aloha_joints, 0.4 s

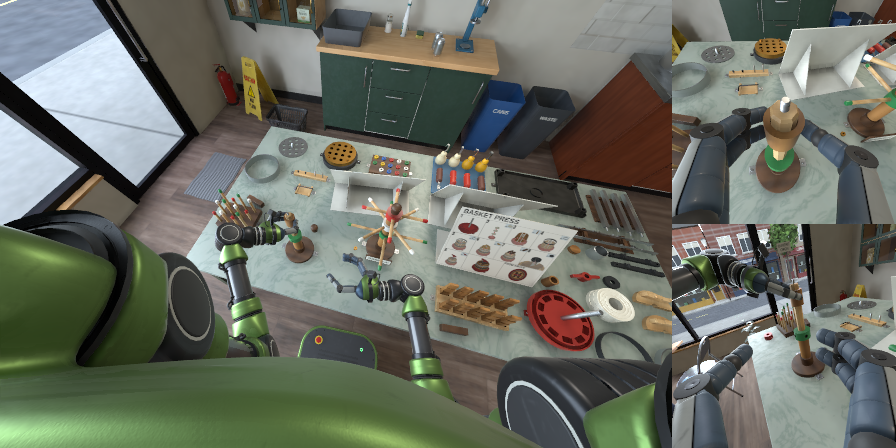R joints -10 -20 99 90 -95 -1, 345 53 285, 42 90 -10, 89 -43 -14, 70, tips 0 -44 146, 12 43 146, -12 43 146. L joints 34 -13 114 66 -97 29, 490 271 290, 82 -21 -54, -26 -97 -2, 31, tips 0 24 144, 12 -24 146, -12 -25 146. Torso joints 840. Base. Camera 97 14 1009, 49 10 -86, 20 -98 0
[0.590, -0.230, 1.981, 1.143, -1.698, 0.509, 0.25, 0.000, 0.024, 0.144, 0.012, -0.024, 0.146, -0.012, -0.025, 0.146, -0.176, -0.345, 1.736, 1.571, -1.655, -0.009, 0.56, 0.000, -0.044, 0.146, 0.012, 0.043, 0.146, -0.012, 0.043, 0.146, 0.840, 0.000, 0.000, 0.000]

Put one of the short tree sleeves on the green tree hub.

[0.588, -0.222, 1.744, 1.125, -1.597, 0.302, 0.13, 0.000, -0.001, 0.135, 0.012, -0.002, 0.137, -0.012, -0.001, 0.136, -0.176, -0.345, 1.735, 1.571, -1.655, -0.009, 0.56, 0.000, -0.044, 0.146, 0.012, 0.044, 0.146, -0.012, 0.043, 0.146, 0.840, 0.000, 0.000, 0.000]
